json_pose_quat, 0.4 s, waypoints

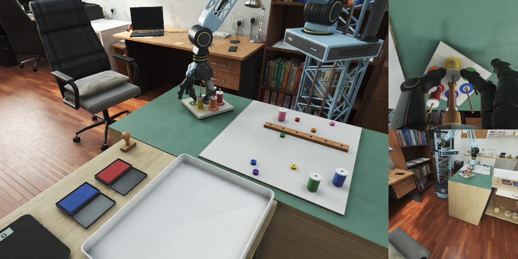R 742 163 861, 0 -1 -100, 68 -73 1, 31, tips 0 -29 176, 30 94 176, 0 26 178, -30 94 176. Base. Camera 1014 1182 1390, -19 -81 -56, -97 24 -2
{"arm": {"position": [0.742, 0.163, 0.861], "rotation": [0.007, 0.931, 0.365, -0.001], "gripper": 0.031, "thumb": [0.000, -0.029, 0.176], "index": [0.030, 0.094, 0.176], "middle": [0.000, 0.026, 0.178], "ring": [-0.030, 0.094, 0.176]}, "base": [0.000, 0.000, 0.000]}

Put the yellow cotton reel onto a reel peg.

{"arm": {"position": [0.743, 0.168, 0.891], "rotation": [0.014, 0.930, 0.368, -0.002], "gripper": 0.047, "thumb": [0.000, -0.038, 0.176], "index": [0.030, 0.109, 0.168], "middle": [0.000, 0.035, 0.178], "ring": [-0.030, 0.109, 0.168]}, "base": [0.000, 0.000, 0.001]}
